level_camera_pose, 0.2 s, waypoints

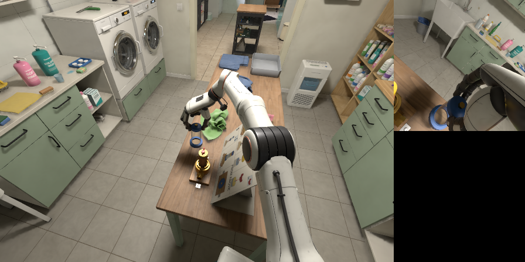R -2 646 668, 0 100 -1, -100 0 10, 46, tips 22 33 176, 34 99 178, 9 101 177, -15 61 79, -31 60 72. Camera 817, 0 71 70, 100 0 0
R499662417500600499400500510046t500500500i500500500m500500500r500500500l500500500

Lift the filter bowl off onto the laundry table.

R499668417500600500400500510031t503531492i498484496m500483494l501500500
